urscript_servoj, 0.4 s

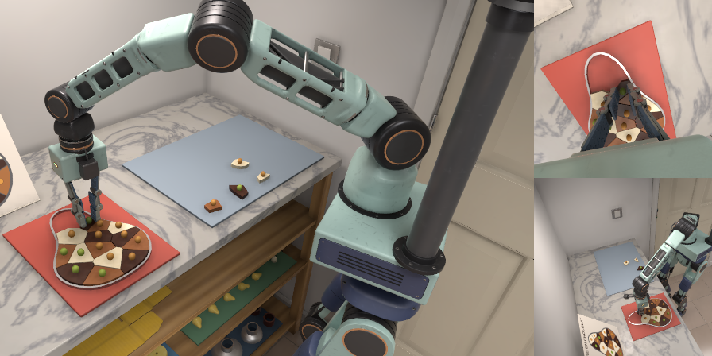R joints -34 58 -25 74 26 53 25, 605 206 41, 1 0 -100, -36 -93 0, 21. Torso joints 425. Base. Camera -31 780 719, 29 -77 -56, -90 -42 10
servoj([-0.5939, 1.0126, -0.4287, 1.2872, 0.4540, 0.9279, 0.4393])
rq_move(217)
set_torso([0.425])
set_base([0.000, 0.000, 0.0000])

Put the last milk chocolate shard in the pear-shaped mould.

servoj([-0.6257, 0.8927, -0.4799, 1.4003, 0.4562, 0.9493, 0.4236])
